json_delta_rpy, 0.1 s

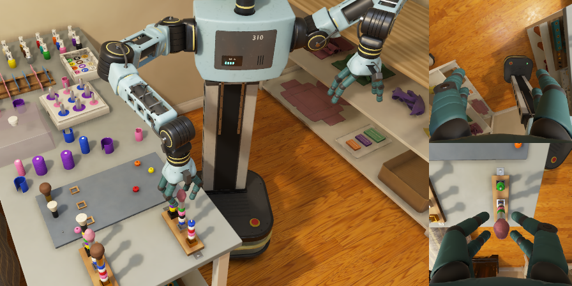R 560 -229 168, 4 2 -100, -43 90 0, 35, tips 19 -26 131, 19 26 131, -19 25 131, -19 -26 131. L 386 277 361, 0 0 -100, 0 -100 0, 112, tips 19 66 131, 19 -66 131, -19 -66 131, -19 66 131. Base. Camera 1333 -246 1076, -73 10 -68, 10 99 4

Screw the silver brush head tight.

{"right": {"position": {"x": 0.0, "y": 0.5, "z": 0.3}}}
